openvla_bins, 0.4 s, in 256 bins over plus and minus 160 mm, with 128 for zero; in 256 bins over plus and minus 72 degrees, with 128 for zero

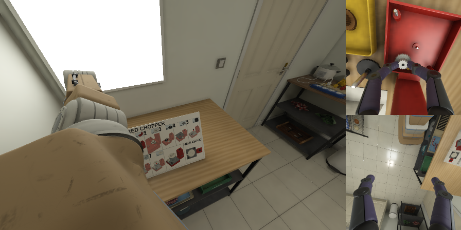R 410 117 113, 0 76 64, -54 -54 64, 126, tips 0 -74 146, 0 74 147. L -402 225 783, 0 77 64, -53 -55 65, 14, tips 0 15 146, 0 -16 146. Base. Head 57 40. Camera 722, 0 -76 -65

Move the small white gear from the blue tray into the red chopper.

128 128 128 128 128 128 255 128 128 128 128 128 128 128 134 134 128 128 128 0 128 128 128 128 128 128 128 128 128 128 128
